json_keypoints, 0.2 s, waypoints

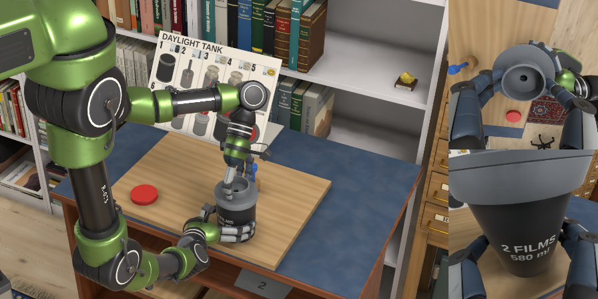R 562 -61 65, 98 5 -21, 5 -100 0, 94, tips 0 -55 145, 12 56 147, -12 56 147. L 567 -62 170, 0 0 -100, -91 -42 0, 63, tips 0 42 145, 12 -38 146, -12 -38 146. Camera -373 -1104 1313, 53 61 -59, 75 -66 -1
{"right": {"points": [444.9, -66.0, 90.7, 559.4, -3.8, 65.3, 564.8, -117.2, 65.5], "thumb": [0.0, -54.6, 145.2], "index": [11.5, 56.2, 146.5], "middle": [-11.5, 56.0, 146.5]}, "left": {"points": [567.5, -62.3, 290.0, 529.5, -79.3, 170.0, 604.6, -44.4, 169.9], "thumb": [0.0, 41.9, 144.8], "index": [11.5, -37.8, 146.3], "middle": [-11.5, -38.3, 146.3]}}

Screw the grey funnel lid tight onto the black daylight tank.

{"right": {"points": [444.7, -66.3, 90.6, 559.5, -11.4, 65.3, 564.2, -110.2, 65.4], "thumb": [0.0, -21.3, 141.8], "index": [11.5, 27.2, 145.6], "middle": [-11.5, 28.0, 145.6]}, "left": {"points": [567.0, -61.6, 290.0, 531.4, -87.5, 170.1, 601.3, -34.9, 169.9], "thumb": [0.0, 43.9, 144.8], "index": [11.5, -41.8, 146.3], "middle": [-11.5, -42.3, 146.3]}}
